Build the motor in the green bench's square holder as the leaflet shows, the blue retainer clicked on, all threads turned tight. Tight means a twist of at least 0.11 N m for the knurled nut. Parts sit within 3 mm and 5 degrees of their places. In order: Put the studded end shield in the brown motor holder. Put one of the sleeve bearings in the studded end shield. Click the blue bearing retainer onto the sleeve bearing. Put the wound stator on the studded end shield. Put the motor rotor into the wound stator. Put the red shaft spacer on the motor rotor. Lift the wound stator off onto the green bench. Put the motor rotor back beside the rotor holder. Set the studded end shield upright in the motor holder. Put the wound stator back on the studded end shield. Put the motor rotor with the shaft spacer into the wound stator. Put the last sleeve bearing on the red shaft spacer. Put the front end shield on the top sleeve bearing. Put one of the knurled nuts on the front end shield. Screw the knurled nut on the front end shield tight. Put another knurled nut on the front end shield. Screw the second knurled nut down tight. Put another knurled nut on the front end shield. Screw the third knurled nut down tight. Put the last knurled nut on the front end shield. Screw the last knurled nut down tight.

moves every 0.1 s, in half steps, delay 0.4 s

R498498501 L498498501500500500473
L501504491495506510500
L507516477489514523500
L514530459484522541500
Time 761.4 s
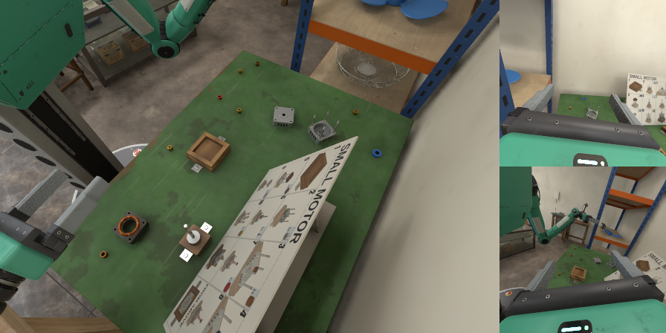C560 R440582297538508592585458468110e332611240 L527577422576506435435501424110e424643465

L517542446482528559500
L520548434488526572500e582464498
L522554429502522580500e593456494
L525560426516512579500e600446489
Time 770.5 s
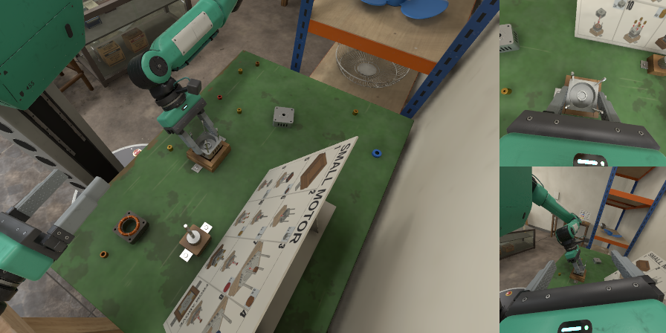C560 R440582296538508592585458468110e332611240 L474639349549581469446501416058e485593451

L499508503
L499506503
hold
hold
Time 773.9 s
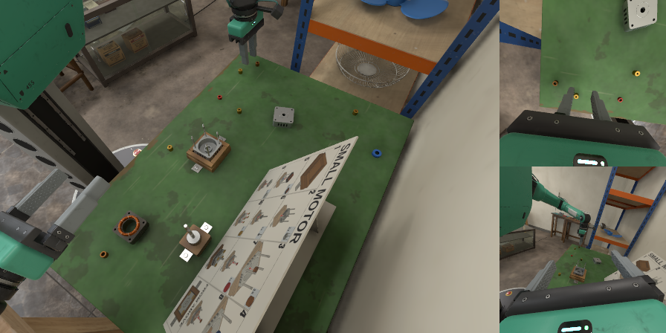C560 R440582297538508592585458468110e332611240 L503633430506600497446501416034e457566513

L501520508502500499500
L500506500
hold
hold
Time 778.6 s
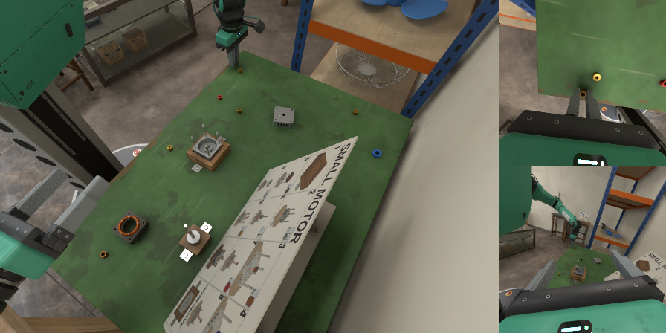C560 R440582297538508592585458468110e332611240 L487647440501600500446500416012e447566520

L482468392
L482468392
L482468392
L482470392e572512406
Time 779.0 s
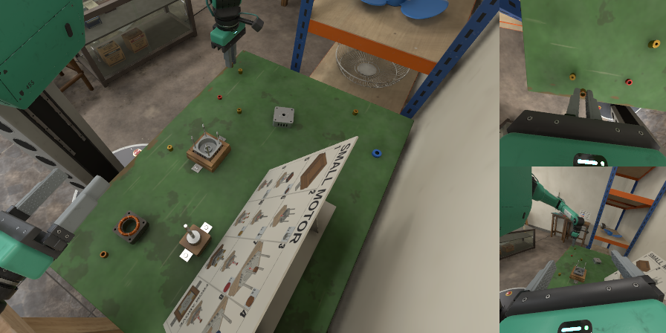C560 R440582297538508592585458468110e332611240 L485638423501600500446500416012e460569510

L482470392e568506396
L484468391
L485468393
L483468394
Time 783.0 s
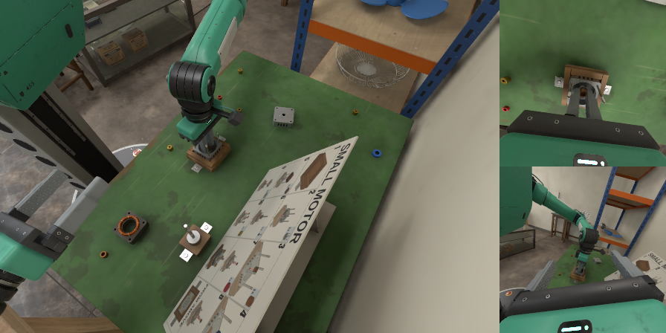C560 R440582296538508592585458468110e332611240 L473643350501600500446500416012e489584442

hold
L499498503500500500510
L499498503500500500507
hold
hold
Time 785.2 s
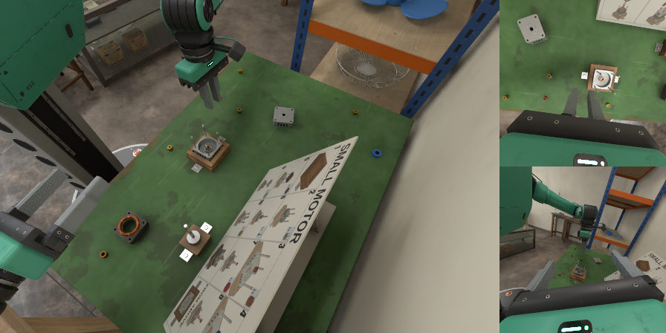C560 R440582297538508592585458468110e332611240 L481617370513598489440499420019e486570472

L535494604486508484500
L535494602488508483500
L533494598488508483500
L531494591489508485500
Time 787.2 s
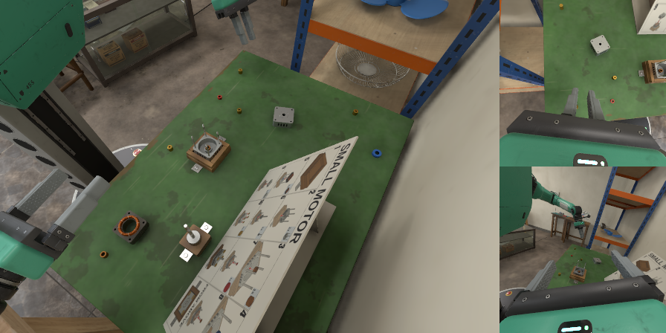C560 R440582297538508592585458468110e332611240 L501616423536586465429501430019e439559526

B510508465
B515511449
B518514439
B519515435
B518514437
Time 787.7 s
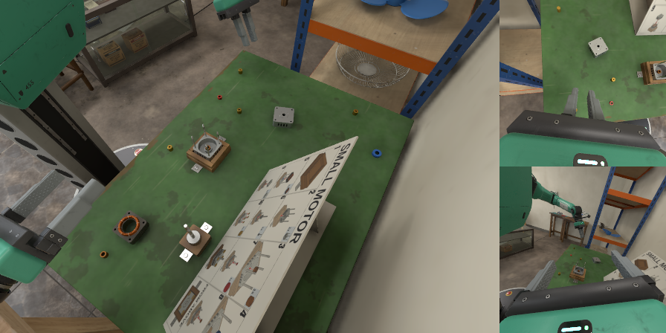C560 R438582294543508590583458464110e327611243 L504615417535586463425501433019e448559523

B516511445
B512509459
B506505477
hold
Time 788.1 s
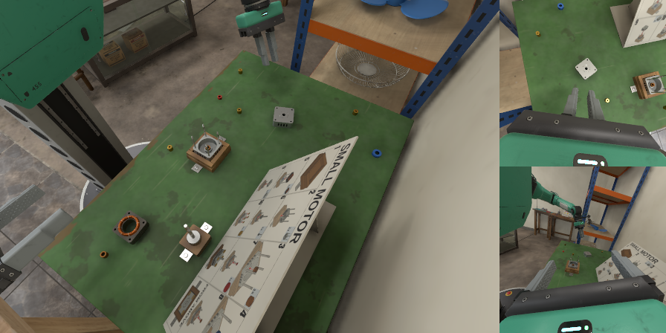C560 R431582285558508581576458450110e312611255 L518616394527586457415501448019e481559508

hold
hold
hold
hold
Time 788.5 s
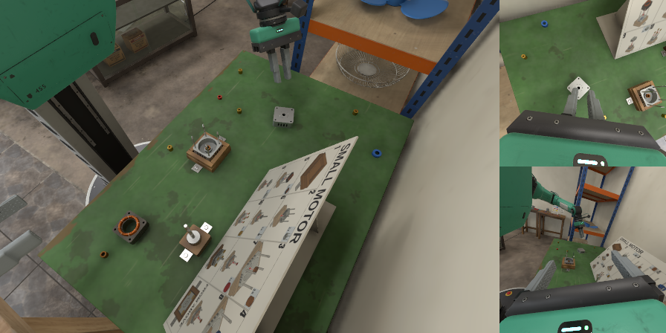C560 R427582282564508576571458444110e306611261 L522616384524586455411501455019e495559500

hold
hold
hold
hold
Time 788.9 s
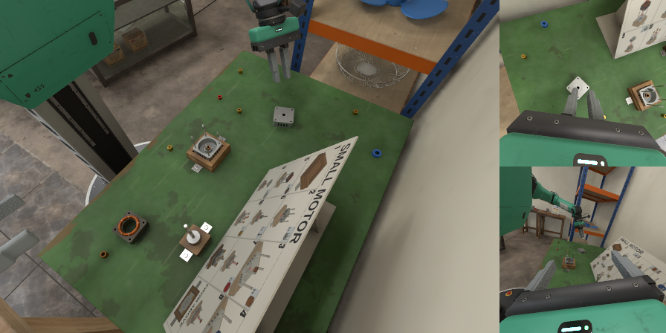C560 R427582282564508576571458444110e306611261 L522616383524586455411501455019e495559500

Le499512498
Le497524499
Le497530497
Le497528497
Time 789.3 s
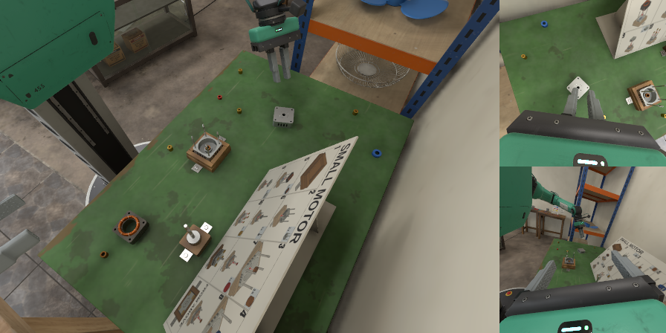C560 R426582282564508576571458444110e306611261 L522616384524586455411501455019e494559500

Le497526497
Le497526497
Le495532498
Le494536496
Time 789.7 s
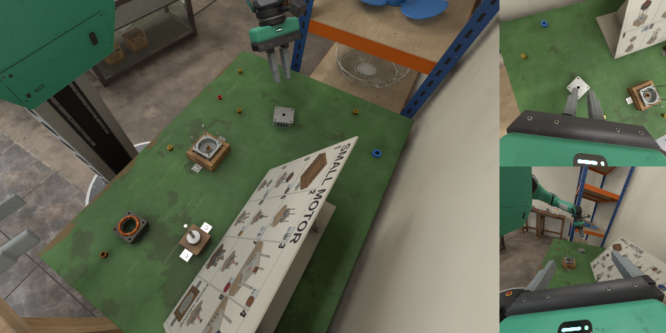C560 R426582282564508576571458444110e306611261 L522616384524586455411501454019e494564500

Le494540494
Le493544492
Le491546492
Le490550491
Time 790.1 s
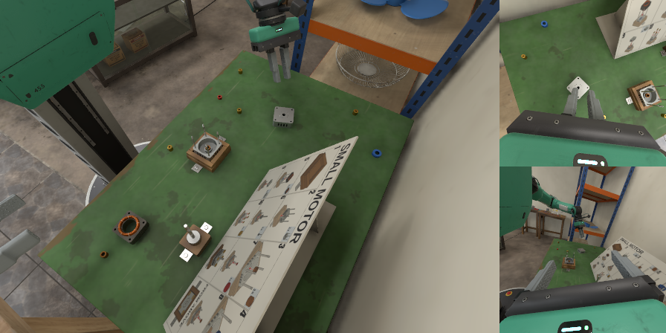C560 R426582282564508576571458444110e306611261 L522616384524586455411501454019e492570500

Le487560487
Le485568482
Le483574476
Le481580470
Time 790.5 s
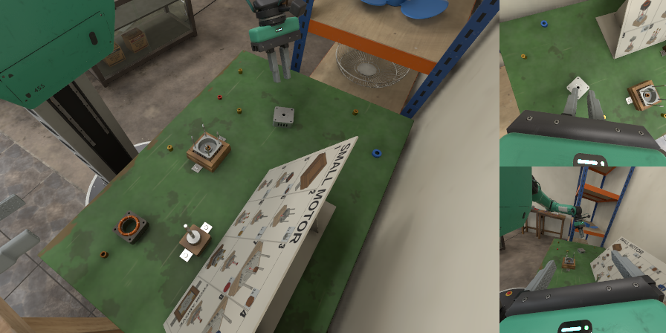C560 R426582282564508576571458444110e306611261 L522616384524586455411501454019e490579499

Le479586463
Le477588457
Le474588450
Le474588441
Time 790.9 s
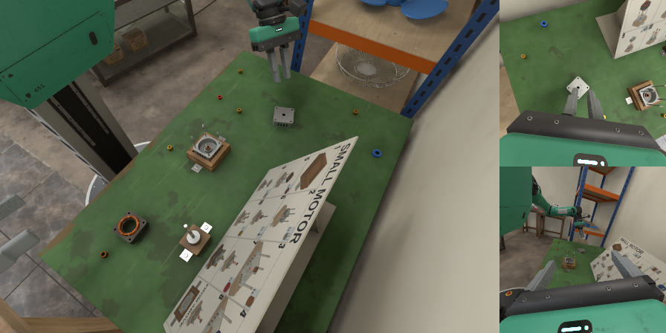C560 R426582282564508576571458444110e306611261 L522616384524586455411501454019e487594495

Le474578443
hold
Le497514484
hold
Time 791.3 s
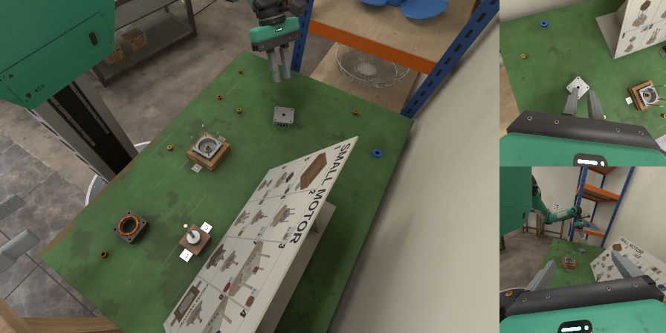C560 R426582282564508576571458444110e306611261 L522616384524586455411501454019e481612486

hold
L514506487504508499525
L532516470506514500500
L552526453510520503500
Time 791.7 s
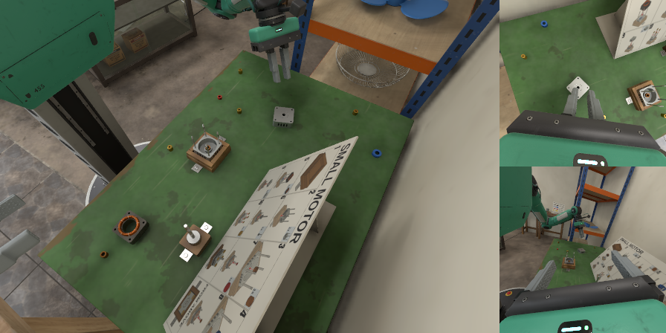C560 R426582282564508576571458444110e306611261 L522616384524586455411501454019e479618481

L564530445512526504500e557498430
L570532440514528504500e558496421
L572534438513530502500e556492417
L574534439513530502500e556486416
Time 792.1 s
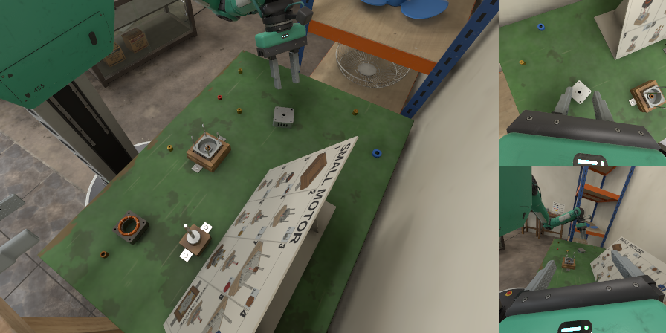C560 R426582282564508576571458444110e306611261 L528619378519588457407502462044e485617475

L577534442513530502500e553482412
L577532446513532502500e549476414
L571530453513538500500
L555522464511548496500
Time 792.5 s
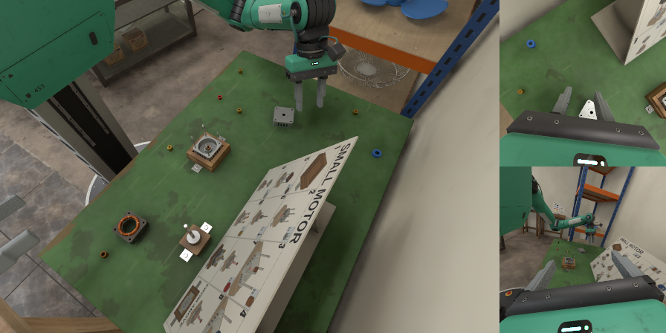C560 R426582282564508576571458444110e306611261 L543626364509593464401503483044e497616458

L541514478509558490500
L535510486509564489500
L535510486511566488500
L536510488511566490500e524468452
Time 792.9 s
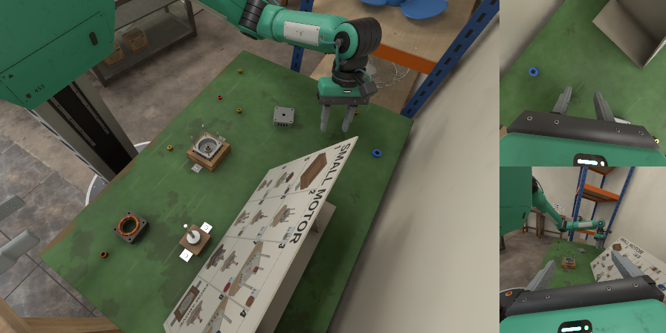C560 R427582281564508576571458444110e306611261 L558633354499596472401503511044e506609442

L537510490509566490500
L538508493509566490500
L541506497509566489500
L540504501509566489500
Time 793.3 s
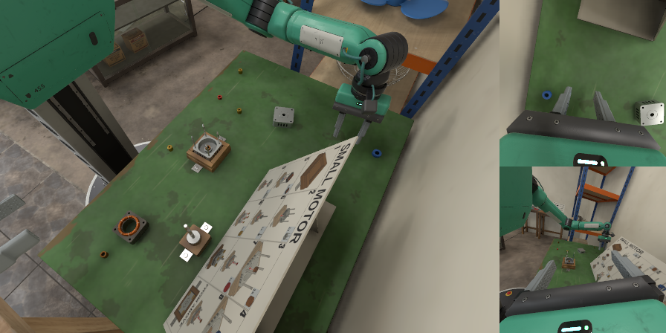C560 R426582282564508576571458444110e306611261 L565635351496598481417507556044e512602434

L542504507511566488500
L543504509511566488500
L543506509509564490500
L542510507508552493500
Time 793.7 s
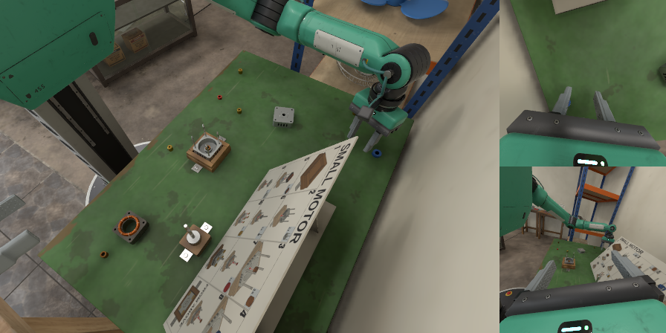C560 R426582282564508576571458444110e306611261 L574637349496599490453507588044e516595426

L544516504506538494500
L534520499502522495500
L525522498
L512514498
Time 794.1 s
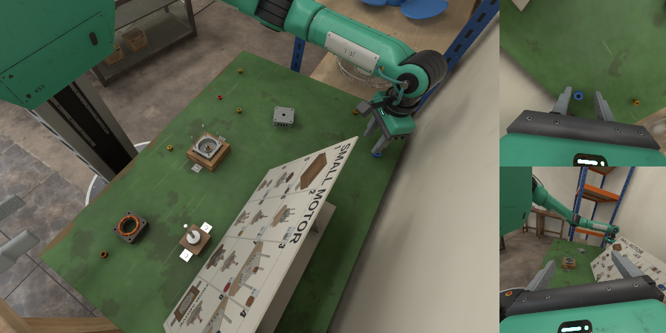C560 R426582282564508576571458444110e306611261 L583639351500600499495501600044e518588419

hold
hold
hold
hold
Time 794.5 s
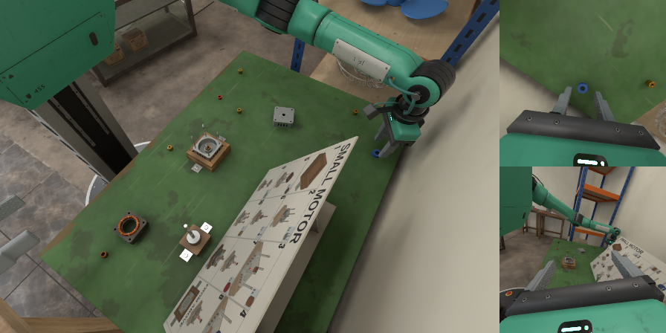C560 R426582281564508576571458444110e306611261 L589643350502600500505500600044e518586413

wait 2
L499516503
L499534503501498502500
L499538503
L499528503
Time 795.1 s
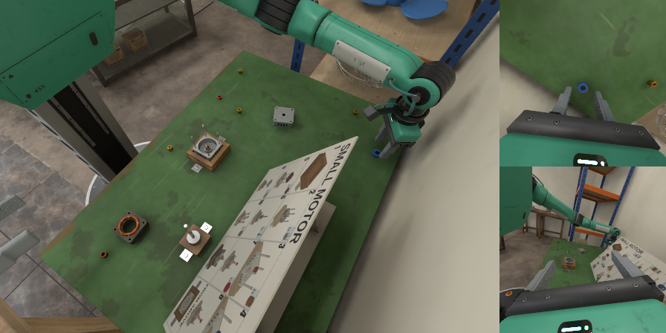C560 R426582282564508576571458444110e306611261 L589643350502600500505500600044e518586413

L499514503
hold
L499498503499500498460
L499498503500500500460
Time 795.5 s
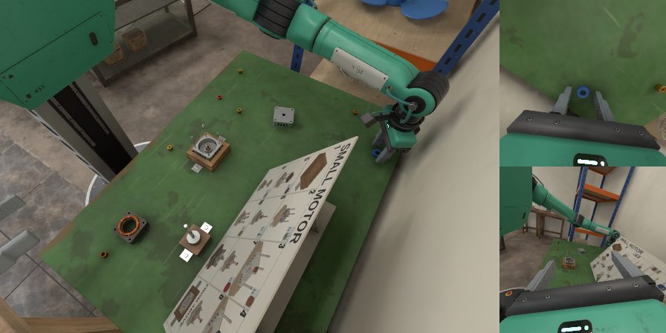C560 R426582281564508576571458444110e306611261 L589650350501600500504500600044e517587410

L499498503500500500468
hold
hold
hold
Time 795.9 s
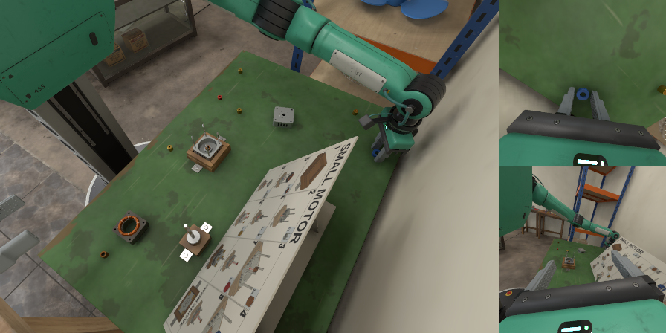C560 R426582282564508576571458444110e306611261 L589650350501600500504500600023e517587410

hold
hold
L497500503
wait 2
L499500503
hold
L499496503
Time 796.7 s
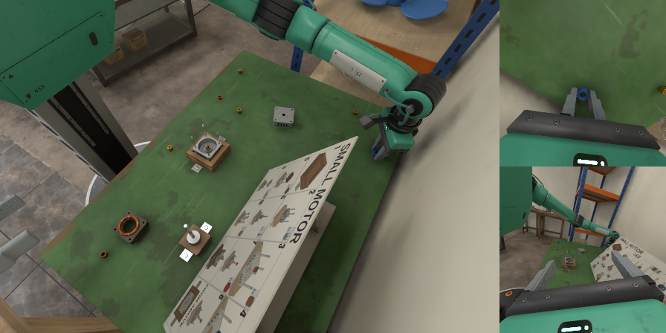C560 R426582282564508576571458444110e306611261 L589650350502600500504500600023e517588410

L492478503499492503500
L481456500496482506500e501504515
L449446494491466510500e498520543
L418452490486452515500
L397460489483444518500
L388464487482440521500
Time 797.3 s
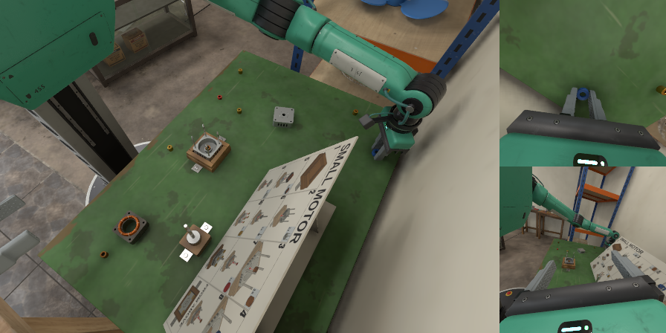C560 R427582281564508576571458444110e306611261 L589648350500600500500500600023e517588413

L384468487482438523500
L384470487482438523500e464562555
L384472487482438523500e458564550
L386472488484438520500e455560547
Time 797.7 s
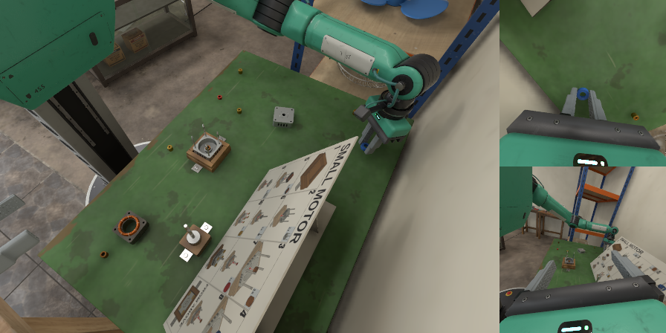C560 R426582282564508576571458444110e306611261 L572639348493599488466509594023e515597428

L389474491487436519500e456552538
L394476494495434516500e459546529
L402480497505434513500e468538511
L407482500514434510500e486516503
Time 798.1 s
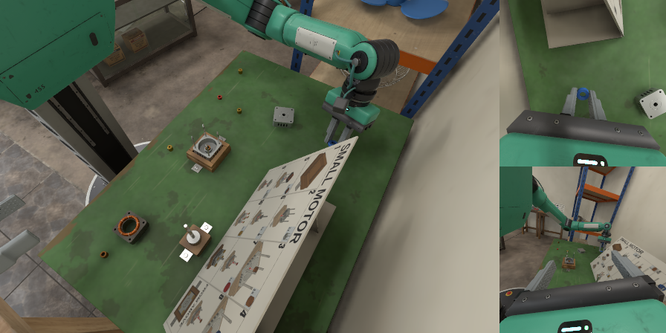C560 R426582282564508576571458444110e306611261 L548633345487595471427511568023e507609439

L410482503518432509500e508488506
L411484507520432508500e525466506
L410484509518434511500e534458499
L408484510518434511500e536456488
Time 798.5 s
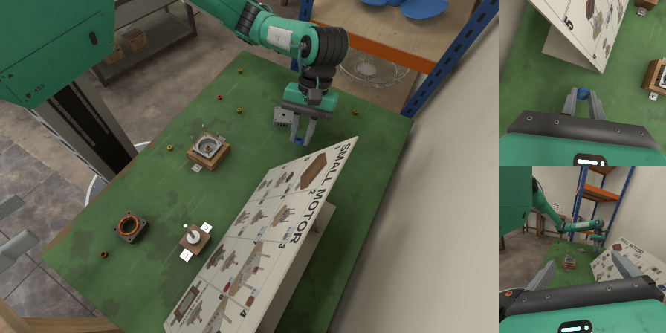C560 R426582282564508576571458444110e306611261 L527628344494593465404504527023e500616444

L408484510518432511500e537454477
L406486511518432511500e536452464
L407486513518432511500e534454457
L405486513520434510500e531456449
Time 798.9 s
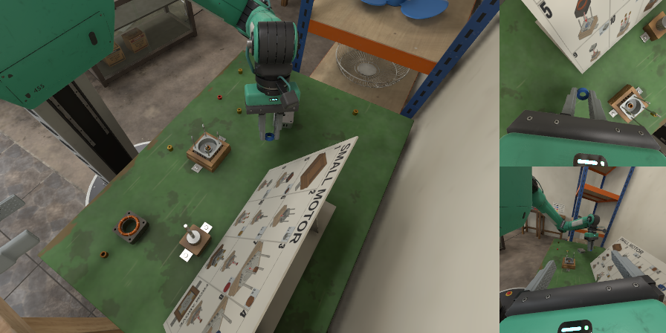C560 R426582282564508576571458444110e306611261 L508625346503597476402498479023e506609444

L405490511518440509500e530454445
L408500510515452507500e527454449
L436526509508472506500e518460473
L468550505503488503500e514468497
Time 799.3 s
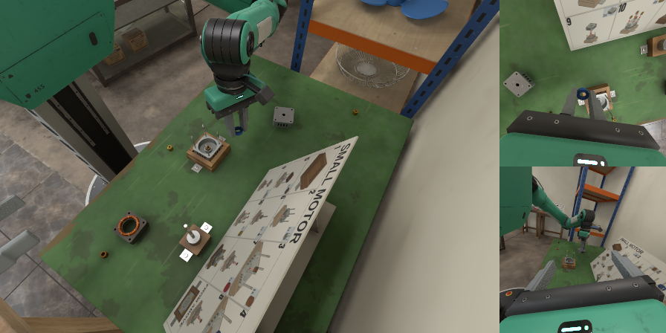C560 R426582282564508576571458444110e306611261 L489622348504599491424497435023e513600436

L491564503e504490511
L497564503
L499554503
L499542503
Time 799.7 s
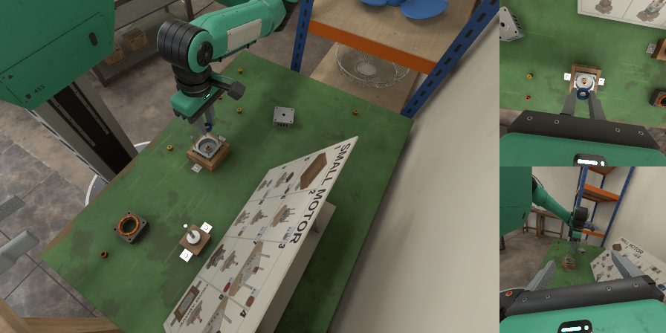C560 R426582281564508576571458444110e306611261 L474625350502600500446501416023e517592430

L501522502
L499508503
hold
hold
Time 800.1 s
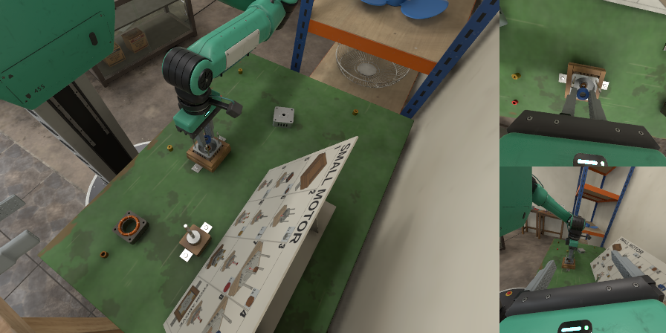C560 R426582281564508576571458444110e306611261 L473638350502600500446501416023e516595432

hold
hold
hold
L499500503
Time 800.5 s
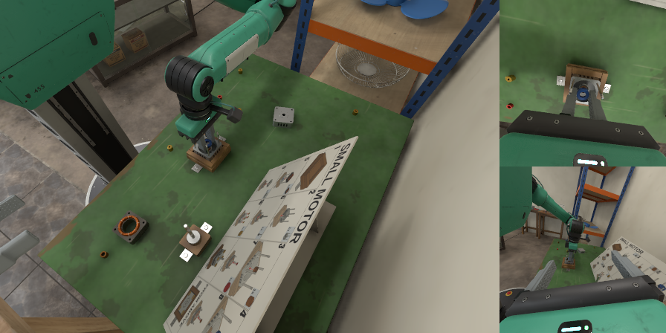C560 R426582281564508576571458444110e306611261 L473640350502600500446501416023e515595432

L498504501498500501500
L498508501
L500510500
L501510502
L499510503
L499510503
L499510503
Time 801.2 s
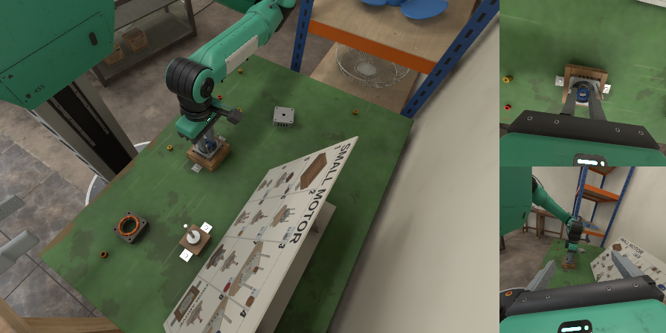C560 R426582281564508576571458444110e306611261 L473641350501600499446500416023e515596433

L499508503
L499508503
L499512503
L499518503
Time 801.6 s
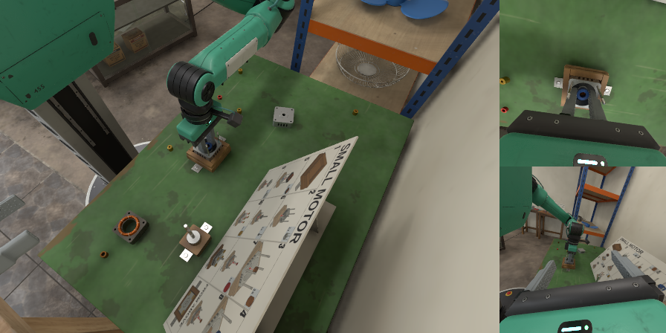C560 R426582281564508576571458444110e306611261 L473644350501600500446500416023e514597433

hold
L499518503501500502500
hold
hold
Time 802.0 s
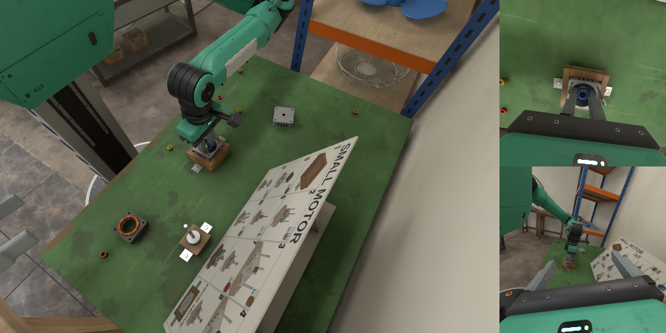C560 R426582282564508576571458444110e306611261 L473644350502600499446500416023e514597433

hold
L499504503
L499496503
L499492503
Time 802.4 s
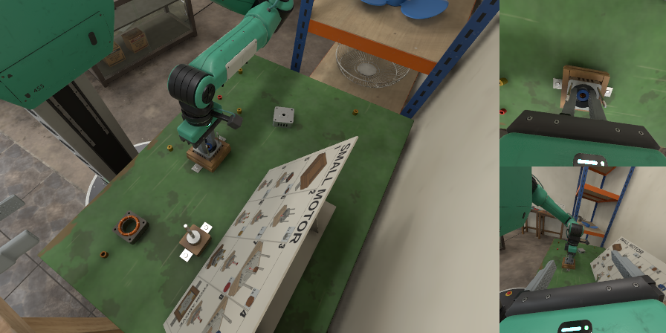C560 R426582282564508576571458444110e306611261 L473645350501600499446500416023e514598433

L499488503
L499488503
hold
hold
